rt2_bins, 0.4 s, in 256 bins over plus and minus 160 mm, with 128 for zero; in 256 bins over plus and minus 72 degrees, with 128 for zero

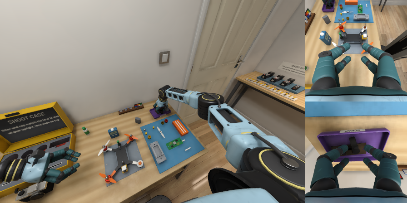R 635 -341 846, 23 -1 -97, 2 100 0, 35, tips 19 -26 131, 19 26 131, -19 26 131, -19 -26 131. L 394 193 989, -2 -79 -62, -100 2 0, 26, tips 19 21 131, 19 -21 131, -19 -21 131, -19 21 131. Base. Camera 130 -35 1454, 67 -32 -67, -42 -91 0

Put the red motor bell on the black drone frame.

0 103 124 147 128 128 94 173 128 128 128 128 128 128 128 128 128 128 128 128 128 128 128 128 128 128 197 128 128 128 128 128 128 128 128 128 128 128 128 128 128 128
